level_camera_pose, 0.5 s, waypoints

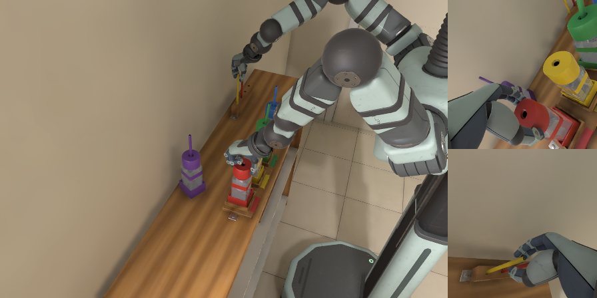R 70 712 1151, -1 100 0, -48 -1 88, 17, tips 13 25 104, 20 54 106, 5 54 106, -8 33 56. L 65 721 708, -1 100 0, 82 0 -58, 46, tips 14 -6 104, 21 -65 105, 5 -66 105, -8 -36 47. Base. Camera 875, 1 68 73, 100 -2 0
R517678538499600500452499588017t500500500i500500500m500500500r500500500 L516680427499600500582500442046t500500500i500500500m500500500r500500500 B500500500

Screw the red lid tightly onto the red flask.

R517678538499600500452499588016 L517681427499600500489500401032t501484498i499507500m500507499
